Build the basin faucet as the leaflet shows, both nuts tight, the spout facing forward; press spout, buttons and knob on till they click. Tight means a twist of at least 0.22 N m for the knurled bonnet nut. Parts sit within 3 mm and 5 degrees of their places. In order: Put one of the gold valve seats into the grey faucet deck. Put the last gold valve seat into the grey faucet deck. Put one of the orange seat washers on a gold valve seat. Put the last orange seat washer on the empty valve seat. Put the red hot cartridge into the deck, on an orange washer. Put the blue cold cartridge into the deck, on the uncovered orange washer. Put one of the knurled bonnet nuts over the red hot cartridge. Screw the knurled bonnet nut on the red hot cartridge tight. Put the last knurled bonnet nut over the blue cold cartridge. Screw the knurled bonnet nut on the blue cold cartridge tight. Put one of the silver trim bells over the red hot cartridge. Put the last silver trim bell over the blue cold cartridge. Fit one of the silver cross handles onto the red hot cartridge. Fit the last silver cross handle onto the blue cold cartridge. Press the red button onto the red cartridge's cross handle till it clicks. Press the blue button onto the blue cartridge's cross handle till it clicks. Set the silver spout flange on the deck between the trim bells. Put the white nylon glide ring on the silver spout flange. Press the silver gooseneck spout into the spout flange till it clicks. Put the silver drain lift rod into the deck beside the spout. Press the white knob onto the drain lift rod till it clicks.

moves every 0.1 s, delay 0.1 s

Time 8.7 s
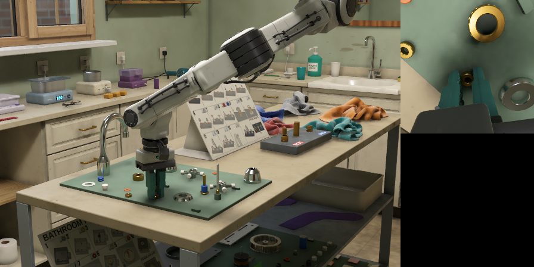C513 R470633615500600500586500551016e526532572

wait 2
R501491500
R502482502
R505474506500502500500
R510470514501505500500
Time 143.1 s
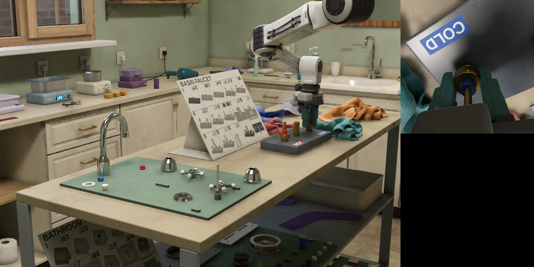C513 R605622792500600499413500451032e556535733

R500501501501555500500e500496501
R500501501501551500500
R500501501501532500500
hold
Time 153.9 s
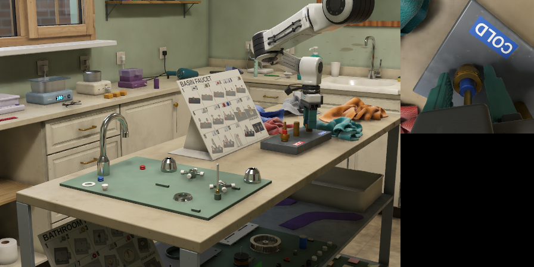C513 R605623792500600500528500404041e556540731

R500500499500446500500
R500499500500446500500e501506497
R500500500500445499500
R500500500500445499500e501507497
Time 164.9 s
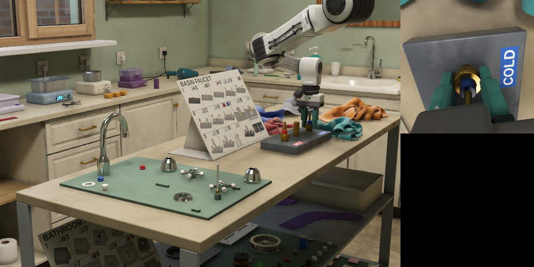C513 R605623792500600500580500440032e556543729

R499499500500537501500
R499499500501530501500e499494502
R499499500501525500500
R500499500500521500500
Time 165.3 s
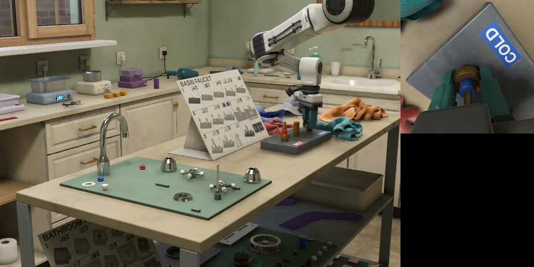C513 R605623792500600500536500407032e556540730

R500500500500497500500
R500500500500489500500
R500500500
hold
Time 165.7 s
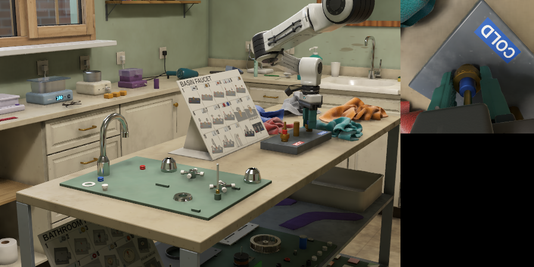C513 R605623792500600500530500405032e556540730

hold
R500500500500506500500
R500500500500512500500
R500500500500511500500
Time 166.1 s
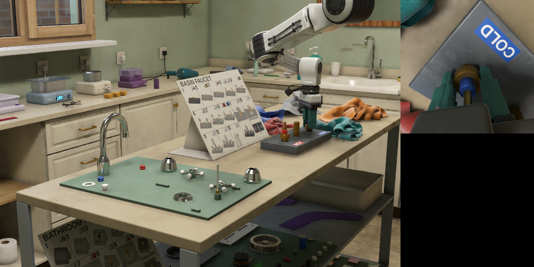C513 R605623792500600500527500404032e556540730

hold
hold
R500500500500502500512
hold
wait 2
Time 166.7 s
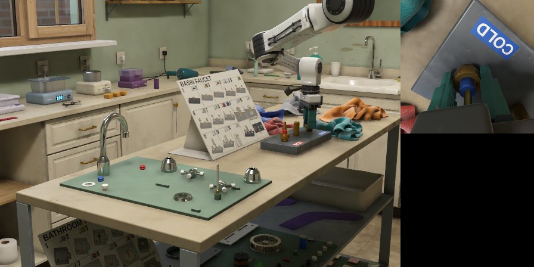C513 R605623792500600500521500402032e556540730

hold
hold
hold
hold
R500489500
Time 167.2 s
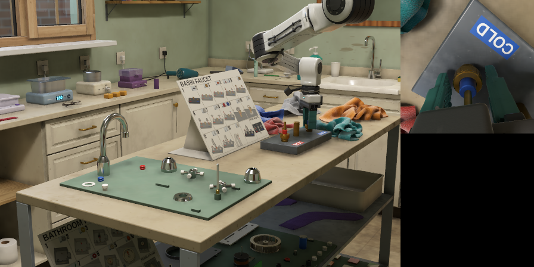C513 R605624792500600500520500402044e556540730

R500478500e494486503
R500467500e491480503
R500461499500500500520e490479502
R495463495500499500500e487481498
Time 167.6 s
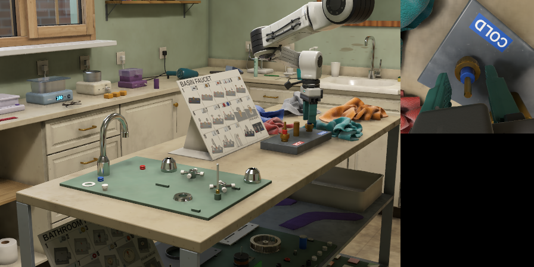C513 R605615792500600500519500402044e553535731

R488472490500498500500
R478480481500495500500
R470486472499493500500
R466491464499491500500e464494467
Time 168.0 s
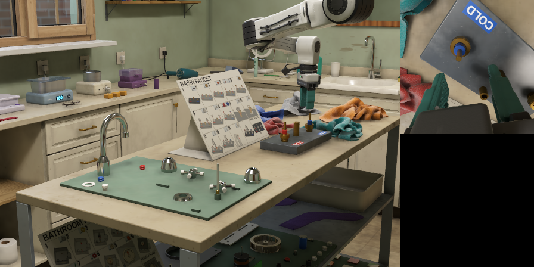C513 R600602788500600501523501403056e545529727

R467495461500489500500
R467498459500488500500
R468501458499488500500
R469502456499489500500e473500455
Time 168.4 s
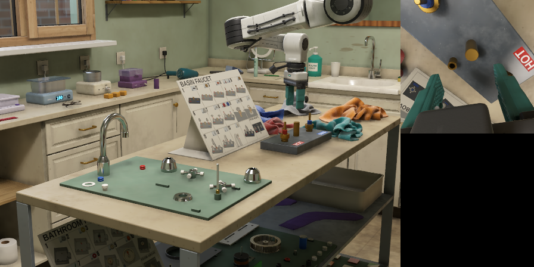C513 R585600771500600501538501407064e530528711

R471502455499489500500e476499454
R472502456499488500500e479499453
R473503455499488500500e482500450
R474503454500489500500e485499447
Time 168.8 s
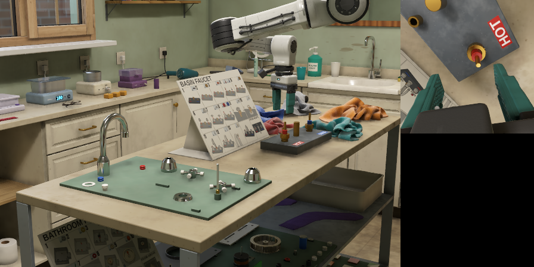C513 R572601752500600500554500416064e519528690

R475504454500489500500e488498446
R476504454499489500500
R477504453499488500500
R478504452499488500500
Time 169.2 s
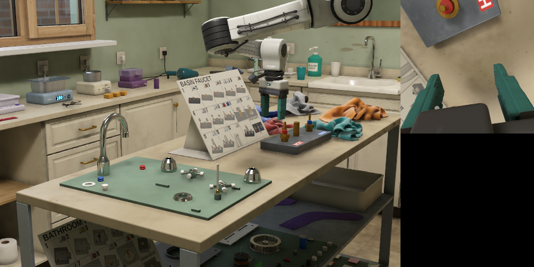C513 R561602732500600500567500426064e514528666

R479505451500489500500
R481505451500489500500e507491441
R482505451499488500500
R483506451499488500500
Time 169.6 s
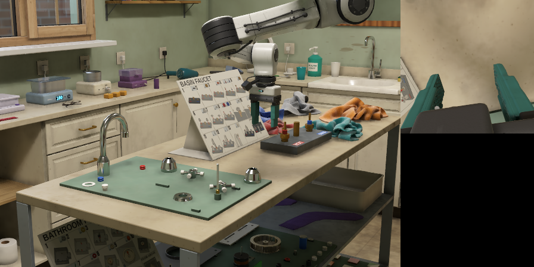C513 R552604711500600501579500439064e515526639

R483506450500489500500
R484506450500489501500
R487507449499488500500
R488508449499488500500
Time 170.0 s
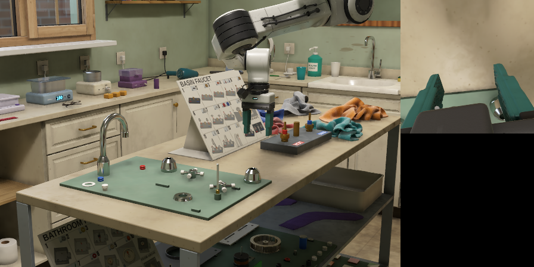C513 R544607689500600500589500454064e524522614

R489510449500489500500e542498447
R492511450500489500500e546502451
R494513451500489500500e549505457
R496515458500490500500e548511465
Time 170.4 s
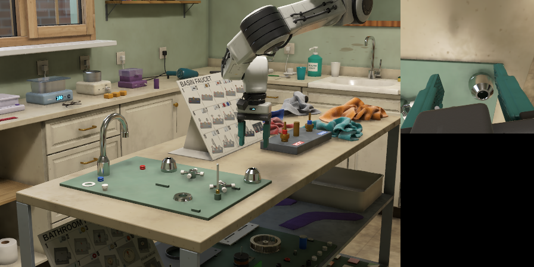C513 R540611667500600500595500470064e541520591

R499517467500492500500e538511476
R500517479499494500500e520508489
R501514489499496501500
R500508496
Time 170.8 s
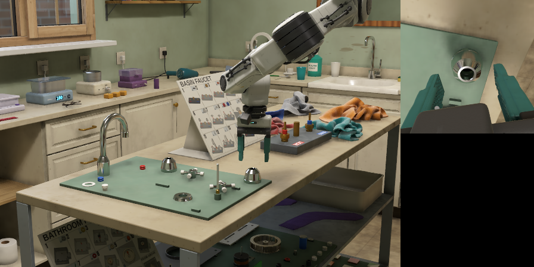C513 R539619653500600500598500482064e557524580

R501502499500500500500
hold
hold
R498504500
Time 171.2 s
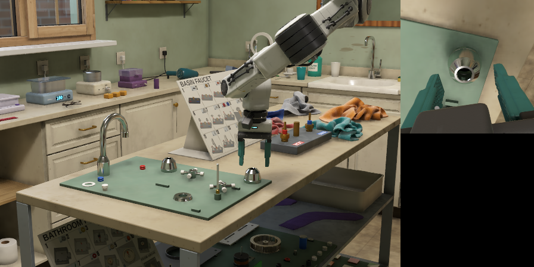C513 R539621651500600500599500484064e558525580

R496508500
R497513501
R499516500
R500517500
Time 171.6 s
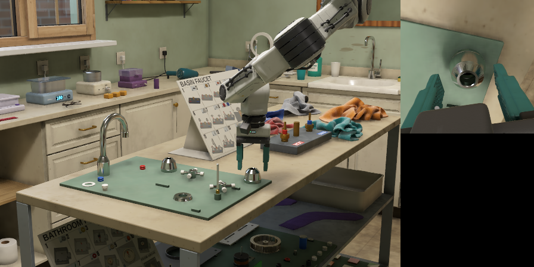C513 R538625651500600500599500483064e558527581

R500516500
R500513500
R501509500
R501506500
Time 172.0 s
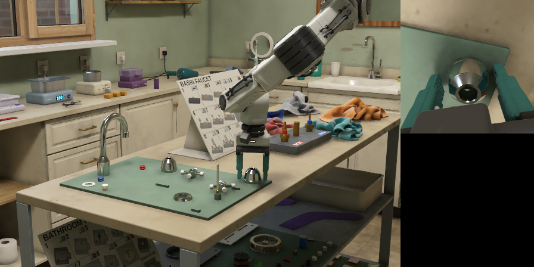C513 R538632651500600500599500483064e558531582

R500504500
hold
hold
R500500500500500500481
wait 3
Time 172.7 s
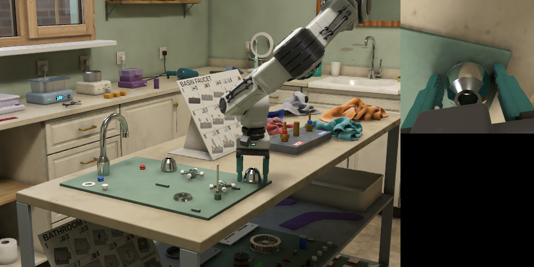C513 R538633651500600500599500483064e558533582

hold
hold
hold
hold
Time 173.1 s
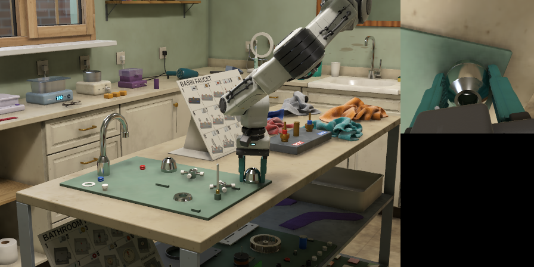C513 R538633651500600500599500483051e558533583

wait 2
R501491501
R501482504500501500500
R503475513500503500500
R507471526500506500500
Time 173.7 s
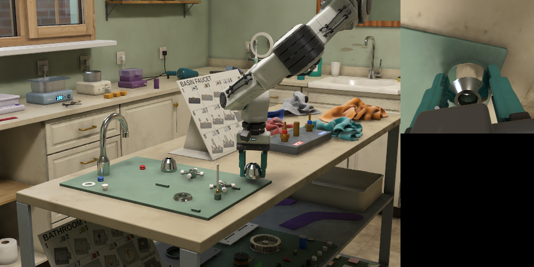C513 R539628653500600500598500482051e557531582

R509472538500508500500
R510476546500510500500
R511480550500511499500
R511482552500511499500
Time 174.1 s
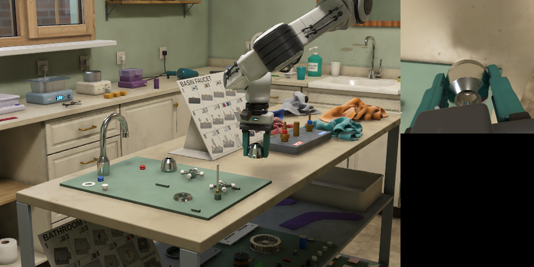C513 R542617670500600500595500469051e546530590

R511483552500512500500
R512484552500512500500
R512485552500511500500
R513486552501511500500
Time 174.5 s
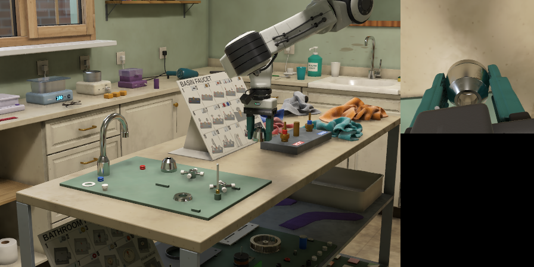C513 R547610692500600500588499453051e530536610

R515487552501511500500
R516487552500511500500
R518488551500511500500e485502565
R520489550500511500500e490500564
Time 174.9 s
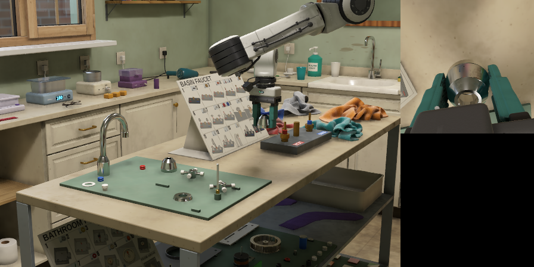C513 R554604715500600499579499439051e520539637

R521490550501512500500e495500562
R524491549501512500500e500500561
R527494547501511500500e505500560
R529497544501511500500
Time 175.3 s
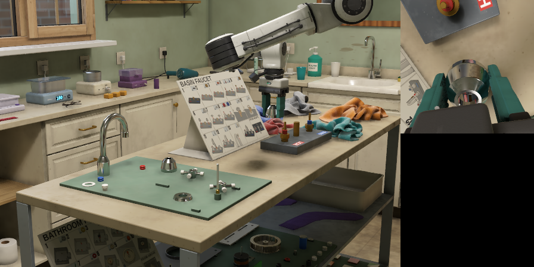C513 R564600737500600500568499426051e517539665

R529502537500511500500
R527507529500510500500
R519512517501507500500
R510513507501504500500
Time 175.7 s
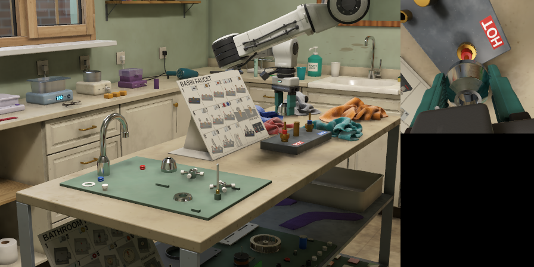C513 R576602751500600499555499417051e522541687

R503508502
R501502501500501500500
R500500500
hold
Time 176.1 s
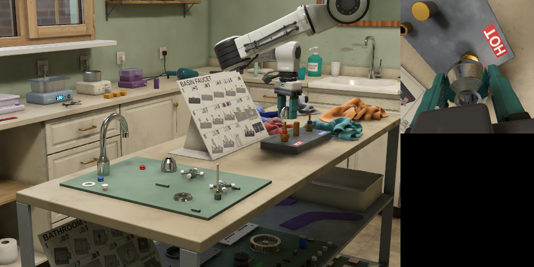C513 R577606753500600500553500415051e524543689

hold
hold
R496503497
R493507494
R495512495
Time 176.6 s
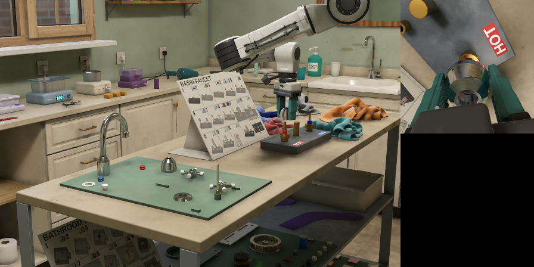C513 R576607752500600500553500415051e524543688

R499517498
R500522500
R500523500e503508498
R500521500
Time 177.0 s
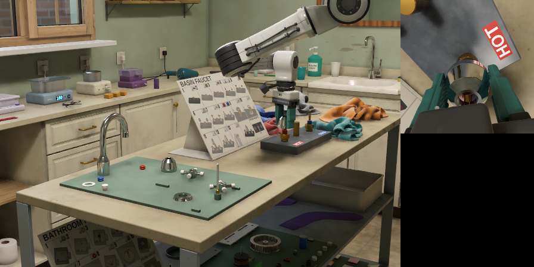C513 R575615751500600500553500415051e525546686

R500517500
R500513500
R500509500
R500505500
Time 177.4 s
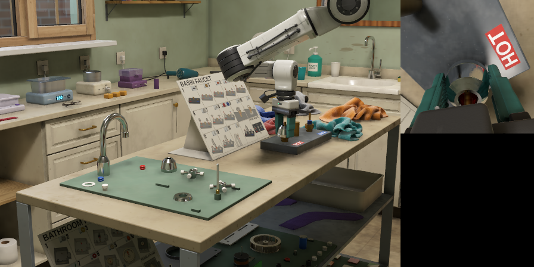C513 R575622751500600500553500415051e526549685

R500503500
R500503500
R500503500
R500503500
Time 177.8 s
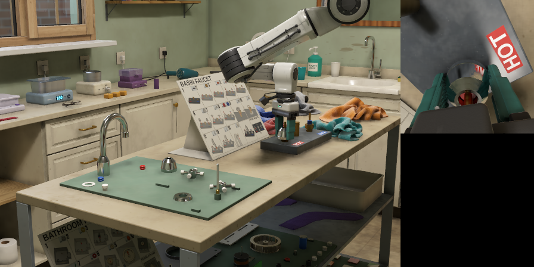C513 R575624751500600500553500415051e527550685

R500503500
R500503499
R500503499
R500503500
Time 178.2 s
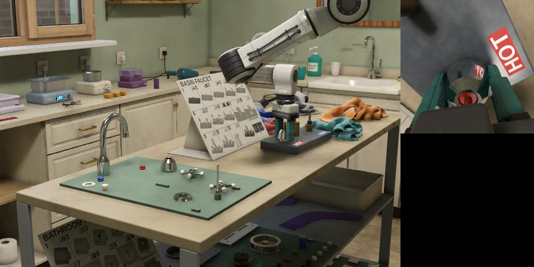C513 R575626751500600500553500415051e527551685

R500503500
hold
hold
hold
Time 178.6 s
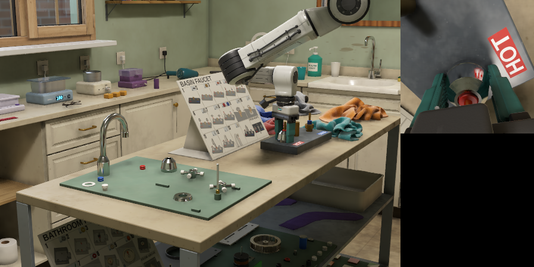C513 R575627751500600500553500415051e528552685

hold
R500500500500500500511
hold
hold
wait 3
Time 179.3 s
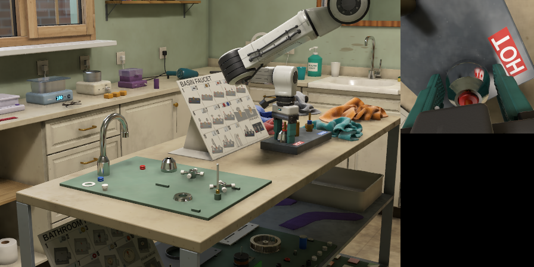C513 R575627751500600500553500415062e528552685

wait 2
R500493500
R500486500
R500478500
R500472500
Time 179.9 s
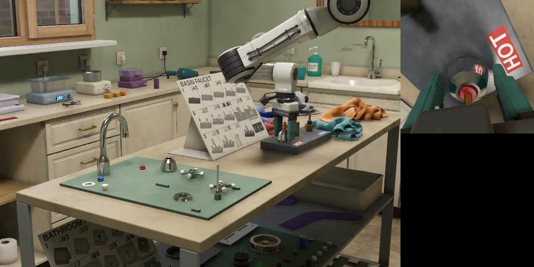C513 R575623751500600500553500415062e527551685

R500466500e492483503
R500464499500500500503e491481503
R495466496500498500500e491483498
R488471491500496500500
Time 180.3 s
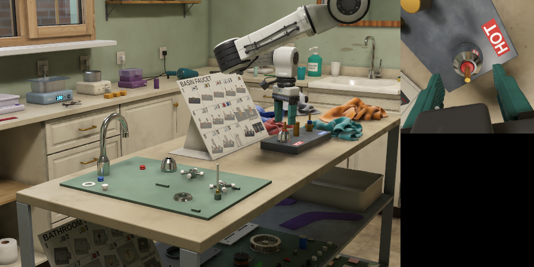C513 R575608751500600500553500415062e524544686

R477479484500492500500
R468486477499488500503
R461493472500485500500
R458497470500484500500
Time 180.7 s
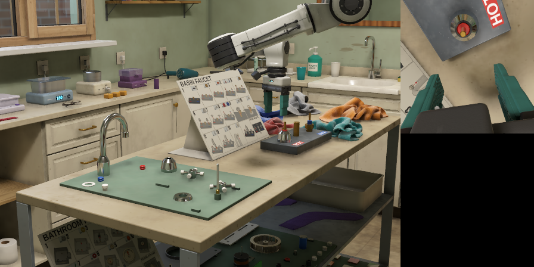C513 R564600743500600500565500424065e519539676

R457500469500483500500e495495450
R457502470499483500500e497494452
R457503470499484500500
R457504469500484500500
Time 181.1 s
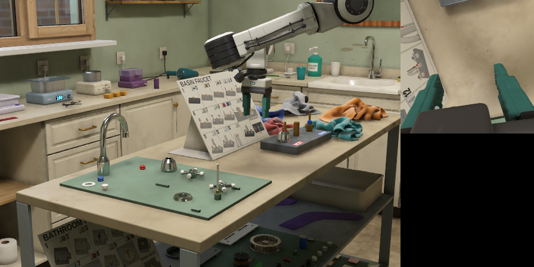C513 R545600729500600500582500443065e517538654

R457505469500483500500
R457505469500483500500
R457505470500484500500
R457506470500484500500e508496470
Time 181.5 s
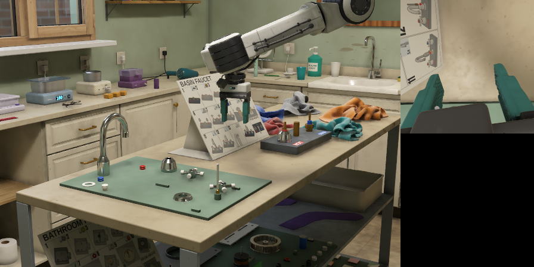C513 R526603716500600500594500465065e520538635

R458506470499483500500
R458506469499483501500
R457507469500484501500
R457508469500484500500
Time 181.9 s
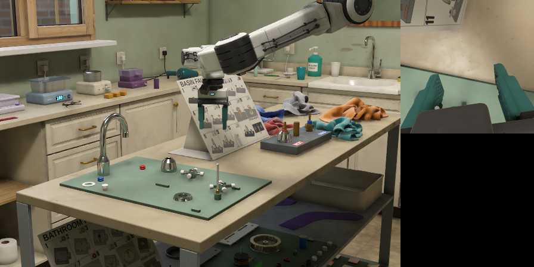C513 R507605703500600500599500489065e523537624

R457509470500483500500
R458510471500483501500e505500491
R459512471500484501500e503500495
R460514472500484501500
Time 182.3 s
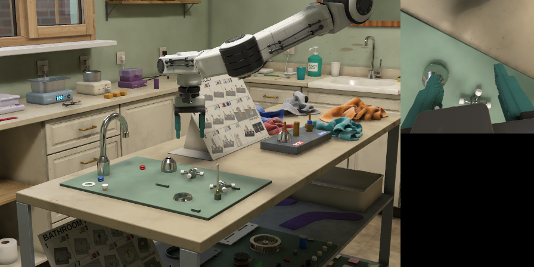C513 R489610690500600500599500514065e527538618

R467518476500485500500
R475520481500486500500
R485519489500490501500
R493515495500494501500
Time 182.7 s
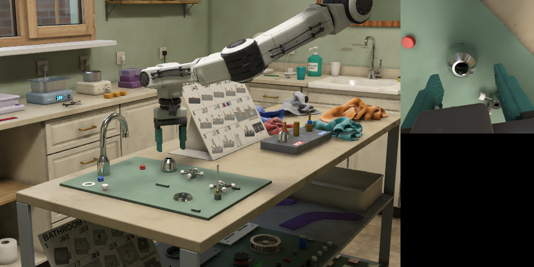C513 R476618680501600500593499535065e528540618

R498508499
hold
R500500500
hold
R500501500
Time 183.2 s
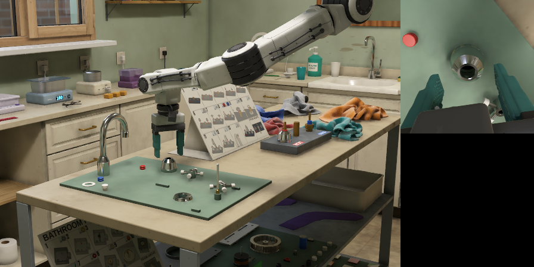C513 R475621679500600500592500539065e528543619

R500506502
R501511503
R501512502
R500511501
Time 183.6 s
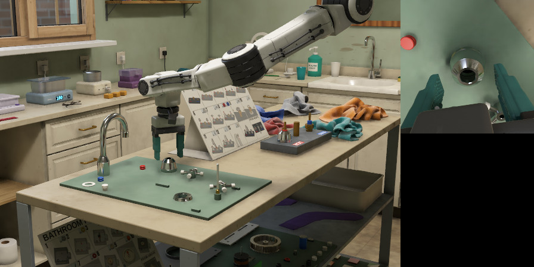C513 R475624680500600500592500538065e528544620

R500513500
R501515500e500504504
R500513500
R500509500
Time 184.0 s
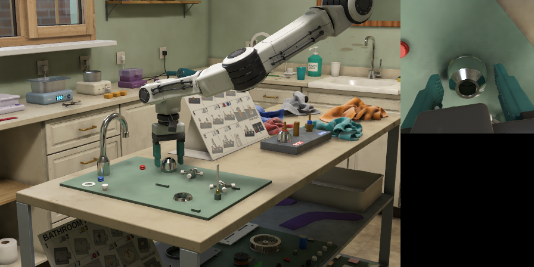C513 R475630680500600500592500538065e529547622

R500506500
R500504500
hold
hold
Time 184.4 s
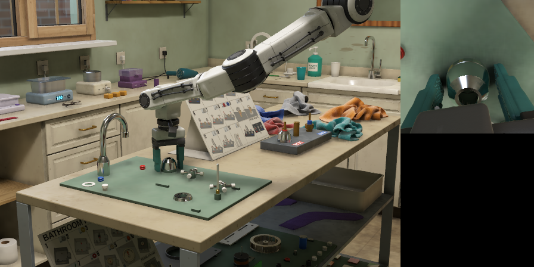C513 R474633680500600500592500538065e529548623

R501500500499500500480
hold
R500500500500500500500
hold
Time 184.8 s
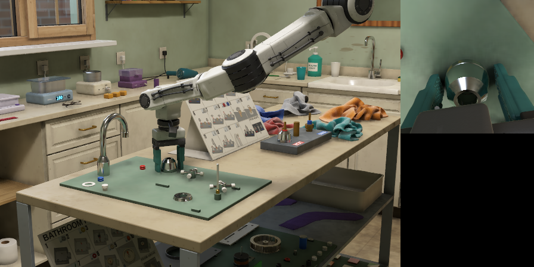C513 R475633680500600500592500538065e529548624

hold
hold
hold
hold
R501491501
